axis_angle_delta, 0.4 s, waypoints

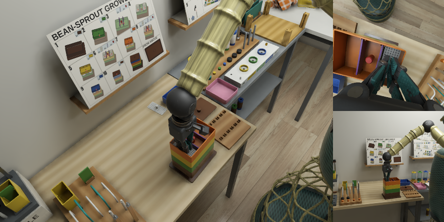R 620 208 981, -1 0 -100, 24 97 0, 5. Base. Camera 399 642 1767, 34 -54 -77, -89 -45 -8

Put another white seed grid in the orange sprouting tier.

position: 0.0 0.0 -0.4; rotation: 0.93 -0.09 -0.35 0.1; gripper: 2.0
